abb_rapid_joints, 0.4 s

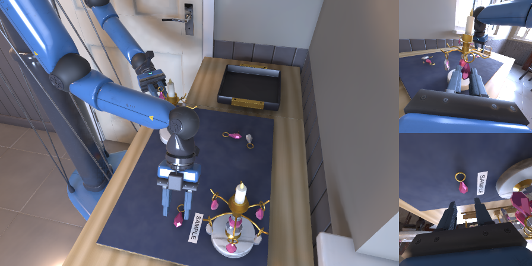R joints 14 13 76 -29 -81 77, 507 -428 74, 2 -50 -87, 100 4 0, 42. L joints -35 -24 86 144 -29 30, 344 -43 114, 63 -78 -7, -78 -63 -3, 21. Torso joints 833. Base. Camera 634 -731 668, -16 69 -71, 98 22 0
T_ROB_R: MoveAbsJ [13.5,13.0,75.7,-29.0,-80.9,77.0], vmax, fine, tool0;
T_ROB_R: g_MoveTo 41.8;
T_ROB_L: MoveAbsJ [-34.6,-24.0,86.3,143.5,-28.6,30.1], vmax, fine, tool0;
T_ROB_L: g_MoveTo 21.4;
Set_torso [833.0];
Set_base [0.0,0.0,0.0];

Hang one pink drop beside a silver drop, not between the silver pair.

T_ROB_R: MoveAbsJ [13.5,13.1,75.6,-29.0,-80.9,77.0], vmax, fine, tool0;
T_ROB_L: MoveAbsJ [-34.9,-23.2,85.6,143.2,-28.1,32.2], vmax, fine, tool0;
T_ROB_L: g_MoveTo 0.1;
Set_base [-0.1,0.0,0.0];
